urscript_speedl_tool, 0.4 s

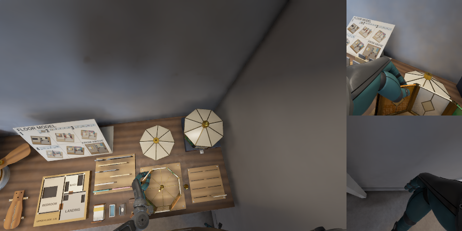R 258 1113 -344, -33 93 18, 84 38 -40, 96, tips 15 -12 123, 21 106 124, 4 106 125, -13 107 122. L -145 879 -21, 42 64 64, 75 17 -65, 0, tips 15 -40 123, 17 -53 125, 4 -52 125, -13 -50 121. Base. Head -7 69. Camera 1740, 0 93 36, 100 0 0

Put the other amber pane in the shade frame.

speedl(in_tool([0.000, 0.000, 0.000, 0.00, 0.00, 0.00]), a=5) # right
rq_move(0) # right
set_thumb([0.000, 0.000, 0.000]) # right
set_index([0.000, 0.000, 0.000]) # right
set_middle([0.000, 0.000, 0.000]) # right
set_ring([0.000, 0.000, 0.000]) # right
speedl(in_tool([-0.001, 0.000, 0.001, 0.00, 0.00, 0.00]), a=5) # left
rq_move(228) # left
set_thumb([-0.002, 0.064, 0.020]) # left
set_index([0.001, -0.050, 0.013]) # left
set_middle([-0.003, -0.033, 0.006]) # left
set_ring([0.000, -0.025, 0.001]) # left
set_base([0.000, 0.000, 0.000])
set_head([0.00, 0.00])
